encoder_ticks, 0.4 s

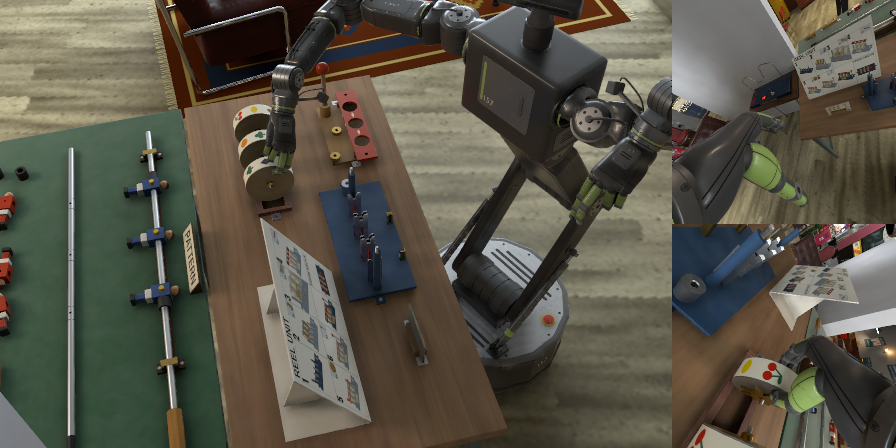R joints 82 70 -91 94 100 -40 -56, 543 -343 971, 37 -17 -91, 43 90 0, 32, tips 15 23 124, 23 70 125, 6 70 125, -10 40 63, -21 39 57. L joints 43 114 4 111 116 -90 20, 289 408 1307, 0 0 -100, -100 0 0, 96, tips 15 12 123, 24 -105 124, 6 -106 125, -10 -40 67, -21 -39 59. Torso joints 457. Base. Camera 1202 878 2392, -36 -52 -77, -79 61 -4
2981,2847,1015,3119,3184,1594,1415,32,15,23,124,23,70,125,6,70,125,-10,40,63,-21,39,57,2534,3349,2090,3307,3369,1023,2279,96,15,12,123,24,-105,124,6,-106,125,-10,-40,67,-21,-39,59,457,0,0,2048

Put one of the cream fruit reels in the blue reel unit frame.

2986,2849,1018,3123,3183,1587,1419,17,18,53,114,22,55,121,6,57,121,-10,40,59,-20,40,54,2535,3349,2089,3307,3369,1022,2278,96,15,12,123,24,-105,124,6,-106,125,-10,-41,66,-22,-38,60,457,0,0,2048
